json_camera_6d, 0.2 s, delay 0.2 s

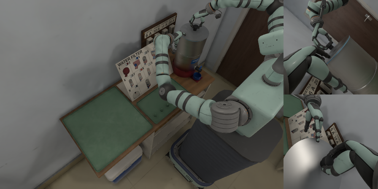R 339 -426 1101, 1 56 83, -96 -21 15, 25, tips 12 21 104, 18 58 105, 4 58 104. L 245 -339 1105, 41 12 91, -59 79 16, 58, tips 12 11 103, 12 -84 105, 6 -36 62. Base. Camera 1870, 0 -55 -83
{"right": {"position": [0.339, -0.426, 1.101], "rotation": [-0.264, 0.804, -0.533, -0.964, -0.215, 0.154], "gripper": 0.025, "thumb": [0.012, 0.021, 0.104], "index": [0.018, 0.058, 0.105], "middle": [0.004, 0.058, 0.104]}, "left": {"position": [0.245, -0.339, 1.105], "rotation": [0.699, 0.598, -0.392, -0.587, 0.793, 0.164], "gripper": 0.058, "thumb": [0.012, 0.011, 0.103], "index": [0.012, -0.084, 0.105], "middle": [0.006, -0.036, 0.062]}, "base": [0.000, 0.000, 0.000]}

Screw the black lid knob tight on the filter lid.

{"right": {"position": [0.338, -0.427, 1.102], "rotation": [-0.824, 0.471, -0.314, -0.566, -0.680, 0.467], "gripper": 0.010, "thumb": [0.015, 0.038, 0.099], "index": [0.017, 0.046, 0.102], "middle": [0.004, 0.052, 0.103]}, "left": {"position": [0.245, -0.338, 1.109], "rotation": [0.699, 0.598, -0.392, -0.591, 0.792, 0.153], "gripper": 0.043, "thumb": [0.012, 0.011, 0.103], "index": [0.013, -0.074, 0.107], "middle": [0.006, -0.036, 0.061]}, "base": [0.000, 0.000, 0.000]}
